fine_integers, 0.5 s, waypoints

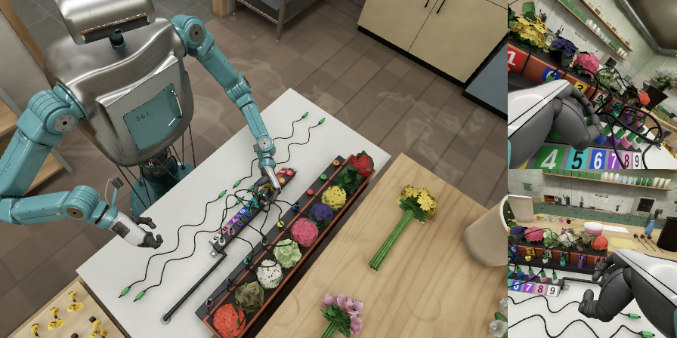R 434 -251 1029, 19 54 -82, 97 -24 7, 11, tips 18 29 106, 17 66 107, 6 44 74. L 561 55 924, 10 -97 -21, -99 -10 -3, 0, tips 20 -39 105, 19 -53 108, 7 -43 65. Base. Camera 808 -325 1945, -30 40 -87, 74 67 5
43426,-25148,102864,-21298,-16995,-7360,1133,1765,2865,10636,1742,6593,10748,618,4403,7423,56062,5534,92448,14340,-13251,11895,0,2042,-3881,10510,1945,-5347,10771,663,-4333,6533,0,0,0

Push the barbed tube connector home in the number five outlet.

43634,-25104,102844,-21303,-16992,-7335,1136,1768,2858,10637,1736,6617,10758,615,4423,7435,55292,5245,90783,14486,-13227,11584,20,2153,-6091,8868,2509,-2985,8890,664,-4435,6250,4,2,0
